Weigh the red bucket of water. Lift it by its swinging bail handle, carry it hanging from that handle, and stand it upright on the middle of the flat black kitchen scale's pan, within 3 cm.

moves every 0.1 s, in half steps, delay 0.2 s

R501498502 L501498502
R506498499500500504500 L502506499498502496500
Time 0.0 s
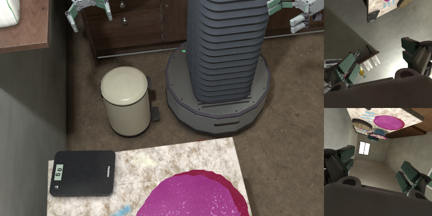C557 R434745500535518408594494535112e481773617 L588737492413521456540478411112e703741592

R517500493503498510500 L503518496493504492500
R529504486506494519500 L505534493488506486500
R537508480508492527500 L506550490482508480500
R545512478510492531500 L506562485478510476500
R550512475509490534500 L507568483477514474500
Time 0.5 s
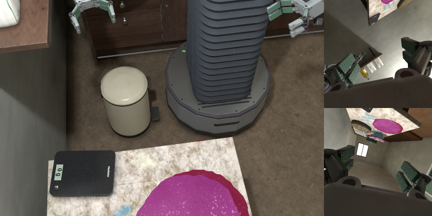C557 R439746497535527410592505538112e480772617 L589744490413525458534468412112e702742591

R553514476509486534500 L507570483477514474500
R556516476509486534500 L507570480475514475500
R554516477508484535500 L506570481475514475500
R552516478508484535500 L506570481475516475500
R553518480508482535500 L506570481475516475500
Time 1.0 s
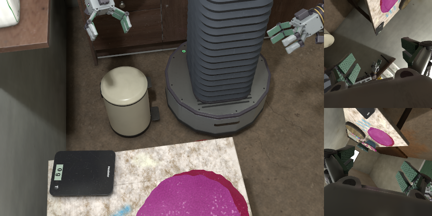C557 R453751489534545417582529549112e473770619 L590763484415536462512443419112e698748588

R554520482507482533500 L506570481476516477500
R554520482504480532500 L506570481476516477500
R554520482504480532500 L505568479476516477500
R555522484506478531500 L505568479474518478500
R553522485506478531500 L503568480474518478500
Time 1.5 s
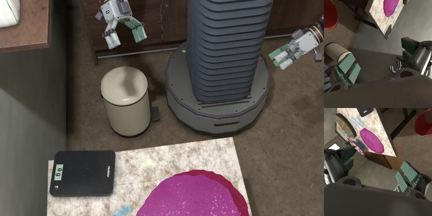C557 R467757483531559426560548564112e464766616 L591782478418545465487426435112e692753584

R553524485503476530500 L503570480474518478500
R554524486503476530500 L503568480474518478500
R555526488502474529500 L502566478474518478500
R555526488502474529500 L500564479473520480489
R553526489502474529500e457480460 L501564481473520480500
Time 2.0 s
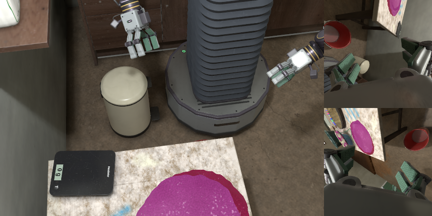C557 R482764479528570434529559575112e454763609 L591801472422553467462418458112e685757578

R554526491502474529500e459480454 L501566481473520480479
R553526494501474527500e465484453 L500564479473518480500
R553528494500472525500 L498564480473518480488
R553528494500472525500 L497562481473520480500
R554528495498472526500 L497560481473520480486
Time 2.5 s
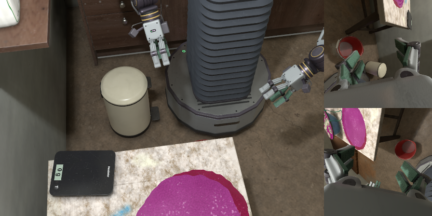C557 R496772476523578441495561579112e444758598 L591819466426558468442419487083e677762573

R554530495498470526500 L497562481474520482500
R553530496500470525500 L498560483474520482500
R551528497499472523500 L497554486474520482500
R546524500500476521500 L495546487476518486500
R535518501499480514500 L497534490483512489500
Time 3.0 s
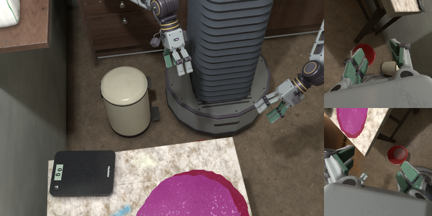C557 R510781473518582446460556573112e441757584 L590836461429562467430431518069e668765567

R526512502499486510500 L499524494486508492500
R517506502498492505500 L499512498492504493500
R508500502 L500504500496502497500
hold
hold
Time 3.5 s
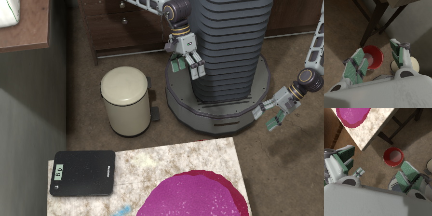C557 R516785473517584448448552567112e442757579 L589842459431564466428438531069e663766566

hold
hold
L501496502
R502494504 L501494502
L502494504
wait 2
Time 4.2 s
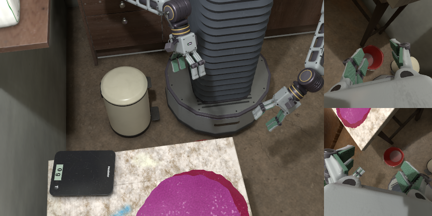C557 R516784473517584448448553567112e442757579 L589842459431564466428438531069e664766566

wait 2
R501500502 L500500500e502498492
R502506504 L501506502e502506492
R502514504e498514492 L501514502e500516496
R501520502e498520492 L499522503e496526497
R499526503e499530494 L501526502e496530497
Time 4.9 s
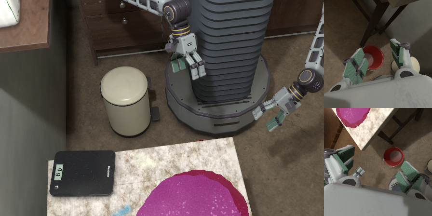C557 R516786474517584448448553567112e442759579 L590844459431564466428438530069e664767565

R499534503e502540495 L501532502e498538496
R501540502e502546495 L501538502e498544496
R501544502e503548496 L499546503e495546496
R501548502e504548498 L501550502e491546496
R501548502e504546498 L501548502e491546496
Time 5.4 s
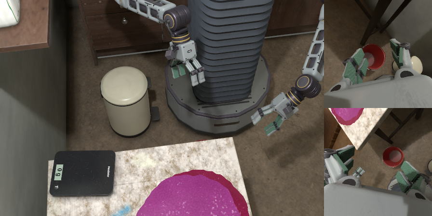C557 R516797473517584448448553567112e442769579 L589855459431564466428438530069e664778565

R502546504e504546498 L501544502e494544497
R500540504e503544496 L501538502e496542497
R499538503e503544496 L501538502e498542496
R501538502e502544495 L501538502e498542496
R501538502e503544494 L501540502e496542497
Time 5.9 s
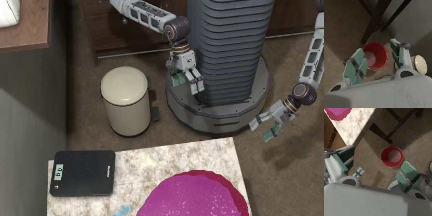C557 R516809474517584448448553567112e442780579 L589867459431563466428438530069e663789565

R501540502e503544496 L501540502e496542497
R501538502e502544495 L499538503e496542497
R501540502e502544495 L501538502e496542497
R501538502e502544495 L501538502e498542496
R501540502e503546496 L501542502e496542497
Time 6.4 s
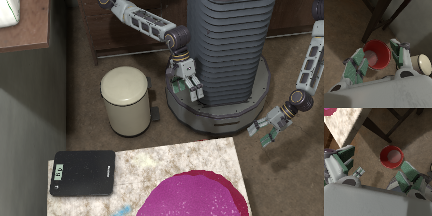C557 R516821473517584448448553567112e442791579 L589878459431563466428438530069e663801565

R501538502e503544496 L501538502e496542497
R501538502e503544496 L501538502e496542497
R499538503e503544496 L501538502e498542496
R499540503e503544496 L501540502e496542497
R501540502e503544496 L501540502e496542497
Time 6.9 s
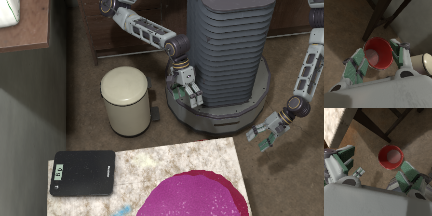C557 R516832473517584448448553567112e442803579 L589890459431563466428438530069e663812565

R501538502e502544495 L501538502e496542497
R501538502e502544495 L500538500e498542496
R501540502e503546496 L500540500e496544497
R501540502e503546496 L501540502e496544497
R501542502e503546496 L499542503e496544497
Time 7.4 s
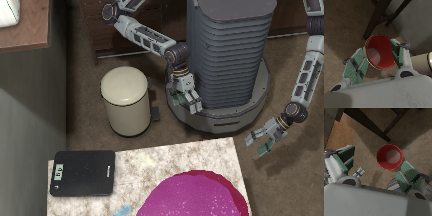C557 R516843473517584448448553567112e442814579 L589901459431563466428438530069e663823565

R501540502e502544495 L501540502e498542496
R501540502e503544496 L501540502e496544497
R501538502e503544496 L501538502e499542498
R499540503e503544496 L498538501e496542497
R499540503e503544496 L500540500e496544497
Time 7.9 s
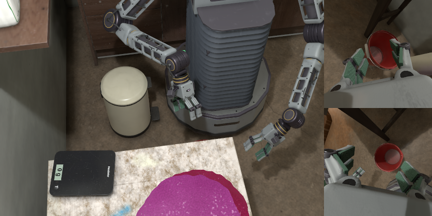C557 R516855474517584448448553567112e442825579 L589912460431563466428438530069e663835565

R500540500e502546495 L501540502e496544497
R500540500e503546496 L501542502e497544499
R501542502e503544496 L501542502e496544497
R501542502e503544496 L501542502e496544497
R501538502e503544496 L501538502e499542498
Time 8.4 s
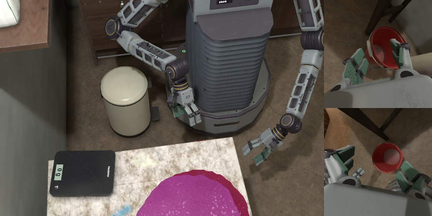C557 R516866473517584448448553567112e442837579 L589924459431564466428438530069e663846565

R501538502e503544496 L500536500e498542496
R501538502e503544496 L500538500e498542496
R501540502e503544496 L500540500e496544497
R501536502e502542495 L501536502e499542498
R501530502e502540495 L501530502e502540499
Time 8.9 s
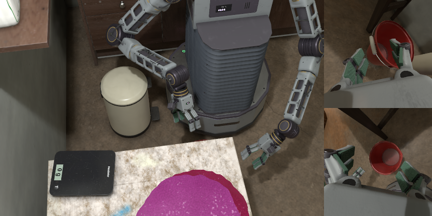C557 R516877473517584448448553567112e442848579 L589935459431564466428438530069e663857565

R499524503e501538493 L501524502e504536500
R499518503e502528495 L500518500e502526499
R500510500e502516495 L500510500e498514496
R500502500e503506496 L500502500
hold
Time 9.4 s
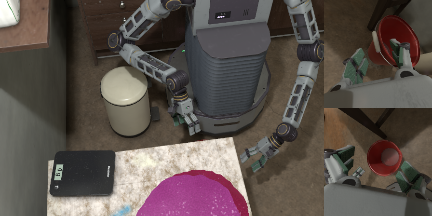C557 R516884474517584448448553567112e442856578 L590941459431564466428438530069e664865565

hold
hold
L482512496
L461526492500502500500
L442538486
L438542482
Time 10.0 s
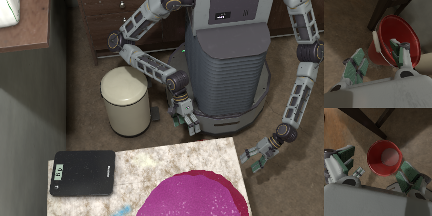C557 R516884474517584448448553567112e442857579 L587944459431563466428438531069e660866563

L438542479500500500500
L447538481
L460528485
L473514492
L489480492
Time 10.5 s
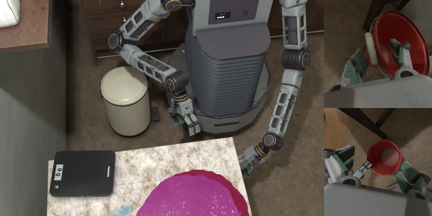C557 R516884474517584448448553567112e442857579 L572955454430563467429437531069e640867554

L502450495
L506432499
L502430504500502500500e553490505
L493430504502502499500
L485430506502502499491
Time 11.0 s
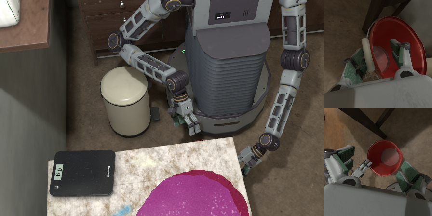C557 R516884474517583448448553567112e442856579 L570946452431564466428438531069e648866555

L479432512
L474436512502502499481
L460444515501504497500
L445454516502504495488
L433468514502502495500
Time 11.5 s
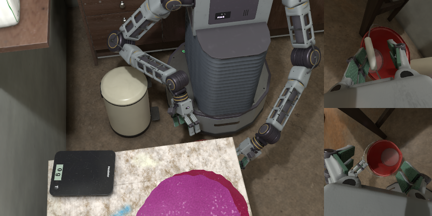C557 R516884474517584448448553567112e442856579 L565929455431565468427439531051e656863555

R503498501501498502486 L424474512499502494500
R509504500500494504500 L428480523494504489500
R518510499500490509473 L440482540488504486500
R528516501498486513500 L464494563482510492500
R535518501497484515490 L486502578481516499500e535514535
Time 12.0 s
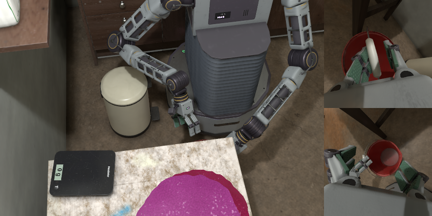C557 R517885473517584448445551566095e442857577 L547922460436570469424445535040e650863552

R531518503499484514500 L503512569484518504500e543508533
R527516503500486512492 L507514555486518508500
R524514503500486512500 L512518546489518508500
R527516503500484512500 L513520545489518508490
R530520504499482514500 L516526546486520508500
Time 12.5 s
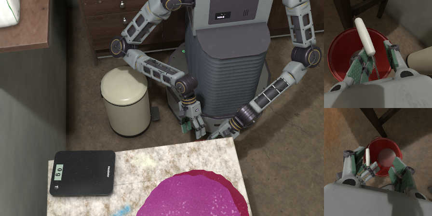C557 R524891474513585450431544557070e446859571 L545924476431565468430451552040e659865560

R533526507498480517500 L519534551485524506486
R532526508498480517500 L517532539487518505500
R526522506498482513500 L511522524490510503500
R521516505499486510500 L504510511494506501500
R514512504499490507500
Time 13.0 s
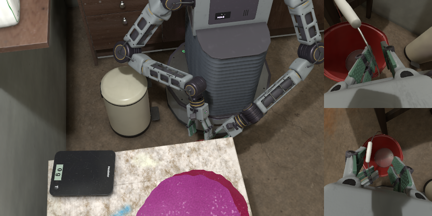C557 R532897475509586450417534544070e450861566 L549932487423557472442455568026e665864564

R508506502499494503500 L500496500
hold
hold
hold
hold
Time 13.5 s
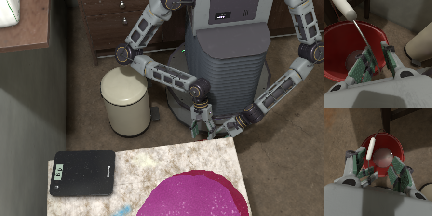C557 R535900475509586450413531538070e451862566 L549933488422557473444456570026e666864564

hold
L498496501
hold
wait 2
R513510486
R524528469498498501500
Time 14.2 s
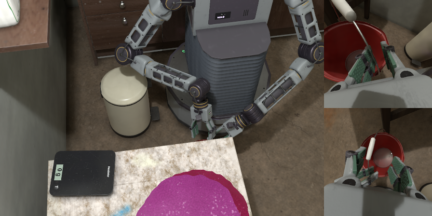C557 R535900475509586450413531538070e451862566 L549933488422557473444456570026e665864564

R530548451
R529562445
R522566449e541514471
R514564458500500500479
R507548471
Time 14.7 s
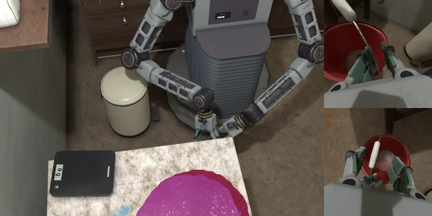C557 R541911464509586450412530537070e461866559 L549933488422557473444456570026e665864564

R504534482500498500460 L501498502500500500512
R496516493500498500460 L504494503
R488502502500500500460 L510490506500500500522
R488496507 L523480508
R489496506 L537470514500500500518
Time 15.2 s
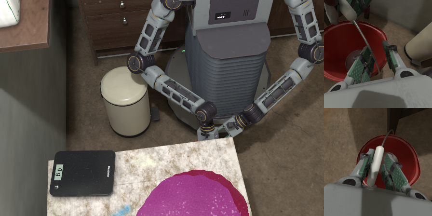C557 R541921458509587451412530537019e464867558 L550933488422557473444456570041e666864565

R495496503498500501500 L553458519
R496494502 L568448524500500500532
R499482503 L576442527e577456528
R499464503 L580438529500500500539
R499440503 L580438529
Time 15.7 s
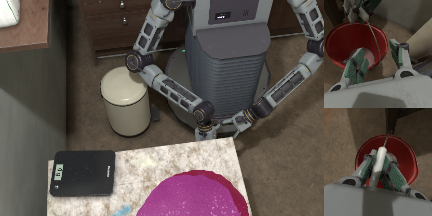C557 R539921459509586450412531537018e462867559 L563923493422557473443456570081e682857571

R497418506 L575440529
R490404519 L564450524
R485404527499498498500e469478497 L549460519
R481414528500496500500e464476497 L533474514
R481430528500494500500e467478502 L518484508
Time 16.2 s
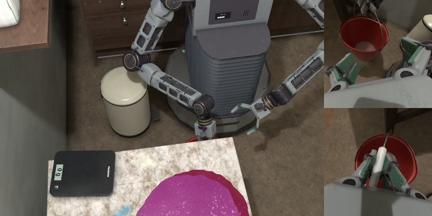C557 R538906462509586450412530537018e457864559 L582909499423557473443457570112e698844580

R482446530500492500500e466480509 L509490504
R482458533500492500500e464478513
R480472534500492500500
R480480534500494500500
R482486530500496500500 L500498500
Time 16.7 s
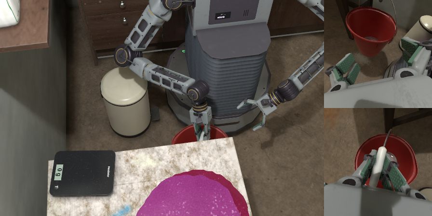C557 R533893470512586451410530531018e448858562 L586906501422557473443456570112e700842582

R487488526
R490490519
R492490514
hold
hold
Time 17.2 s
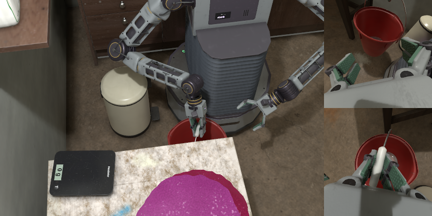C557 R529892476513587452409530529018e443855566 L586907501422557473443456570112e700842582

R499488503
hold
hold
R499490503
hold
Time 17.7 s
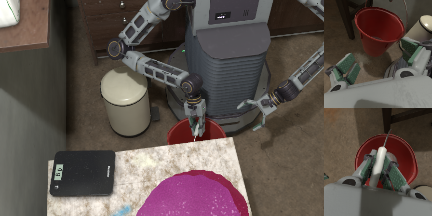C557 R529892477513586451409530529018e442854566 L586907500422557473443456570112e700842582

R498490501
hold
R499490503
hold
hold
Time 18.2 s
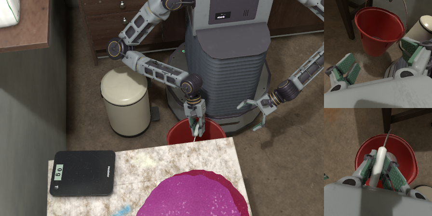C557 R529893476513587452409530529018e442854566 L585907500422557473443456570112e700842582

R499488503 L501496502
R499482503e496490497 L501490502e500494496
R499474503e496482497 L498482501e500486496
R499466503e499476498 L500476500e498478496
R499462503e500470500 L499470503e497474499
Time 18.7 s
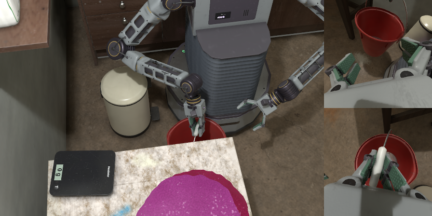C557 R528892476513587452409530529018e442853566 L586906500422557473443456570112e700841581

R501456502e499464498 L501462502e497466499
R502448504e499458498 L499456503e499460498
R500440504e499456498 L501450502e501456497
R499434503e498454496 L501444502e501454497
R499438503e498454496 L500444500e501454497
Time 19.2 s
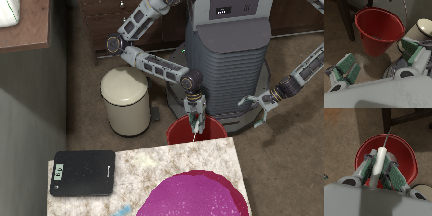C557 R529882476513586452409530529018e442843566 L585897501422557473443456570112e700831581

R501442502e499456498 L500450500e499458498
R500448504e500456500 L499454503e497460499
R502446504e500456500 L499454503e497458499
R500446504e500454500 L499452503e499456498
R499444503e499454498 L501452502e499456498
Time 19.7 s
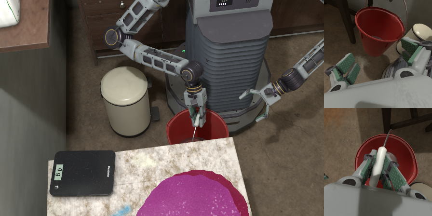C557 R528869476513586451409530529018e442831566 L585884501422557473443456570112e701819581

R499444503e499454498 L501452502e499458498
R501446502e501454497 L501454502e499458498
R502446504e501456497 L501454502e498458496
R500448504e500456500 L501456502e498458496
R499444503e499456498 L500452500e498458496
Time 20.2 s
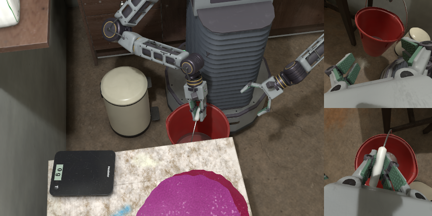C557 R528858476513586451409530529018e442819566 L586872501422557473443456570112e701807581

R499446503e499456498 L499454503e499458498
R499448503e499458498 L499456503e497460499
R500446504e499456498 L501454502e499458498
R502446504e501456497 L501454502e498458496
R501444502e501456497 L501452502e499458498
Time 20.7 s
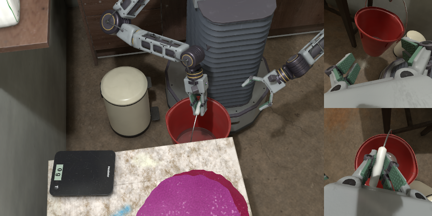C557 R528846476513586451409530529018e442808566 L586860500422557473443456570112e701796581

R499448503e500456500 L499454503e497460499
R499446503e500456500 L499454503e498460496
R500446504e499456498 L499452503e498458496
R500444504e500456496 L501452502e498458496
R500448504e499458498 L501456502e498460496
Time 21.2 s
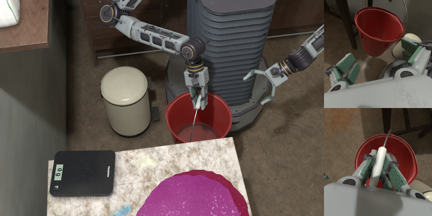C557 R528835476513586451409530529018e442796566 L585849501422557473443456570112e701784581

R499448503e502458499 L501458502e496462497
R501448502e501458497 L501454502e496460497
R502444504e501456497 L501452502e498458496
R500446504e499456498 L501454502e498458496
R500444504e499456498 L499454503e498458496
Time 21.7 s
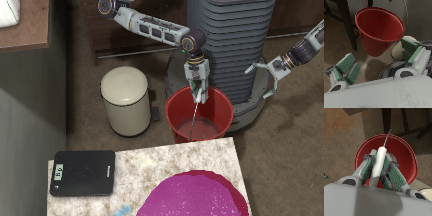C557 R528823476513586451409530529018e442785566 L586837500422557473443456570112e701773582

R499446503e501456497 L499452503e498458496
R499446503e501456497 L499454503e496460497
R500448504e499456498 L501456502e496460497
R500452504e500456500 L501460502e496460497
R500458504e501458502 L501466502e496464497
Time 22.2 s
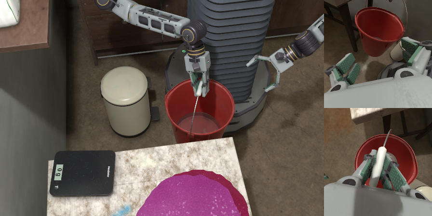C557 R528812476513586451409530529018e442773566 L585826500422557473443456570112e701761581

R500464504e502468499 L499472503e496472497
R500472504e502482499 L499480503e496484497
R499482503e501494497 L499488503
Re501498497
hold
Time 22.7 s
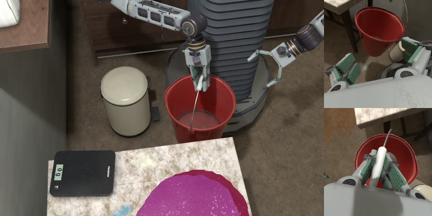C557 R529805476513587452409530529018e442766567 L585819500422557473443456570112e700755581

R500486504
hold
hold
R499462503
R496434502
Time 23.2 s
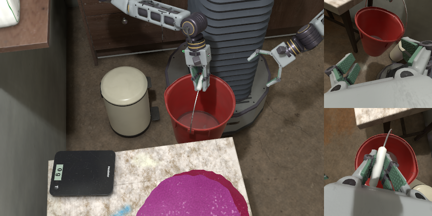C557 R528805476513587452409530529018e442766567 L585819500422557473443456570112e700755581

R494406501
R492392502
R491380500500498500500e494480460
R488378500e497478456
R485378497e499478453
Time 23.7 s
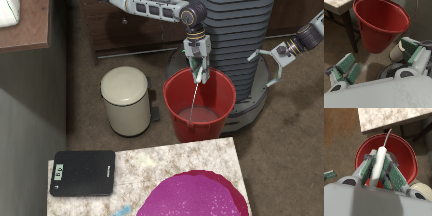C557 R527787476513586452409530529018e441763561 L585819500422557473443456570112e700755581

R482378496
R478378494
R476380490
R473386488e495458448
R469392485498502501500e481438453
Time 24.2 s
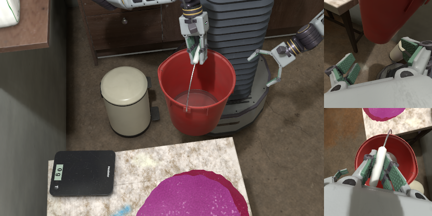C557 R522758474514587452409530529018e441757549 L585819500422557473443456570112e700755581

R464394481e467420461
R460398476500502500500e459402470
R454408470500504500500e456402486
R447416465500506500500e472426490
R442430461498506501500
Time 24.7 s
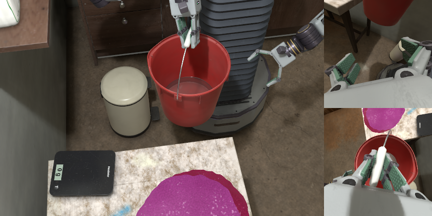C557 R513733469513587452409530530018e433735541 L585819500422557473443456570112e700755582

R439442456498506501500
R434454450498508501500
R429462445498508501500
R424472441498508501500
R423478439500508500500
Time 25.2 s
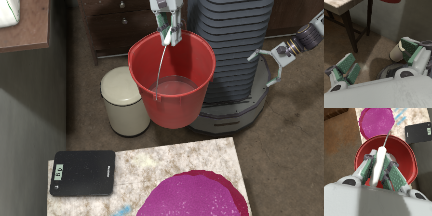C557 R497720456510587451411530535018e431728540 L585819500422557473443456570112e700755582

R420484437500510500500
R419486435498510501500
R418490433498510501500
R420492432498508501500
R419494431498508501500
